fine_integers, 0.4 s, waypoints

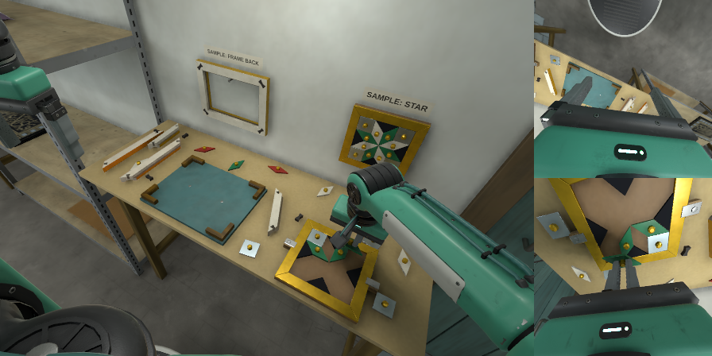R 473 -510 811, 18 -7 -98, 36 93 0, 11. L 356 48 1059, 0 0 -100, 0 100 0, 110. Camera 83 -368 1325, 72 12 -68, 20 -98 4
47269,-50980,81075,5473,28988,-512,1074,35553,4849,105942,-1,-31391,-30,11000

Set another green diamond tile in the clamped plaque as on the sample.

41301,-49964,79200,4936,29110,-438,0,35562,4845,105937,-1,-31406,-16,11000
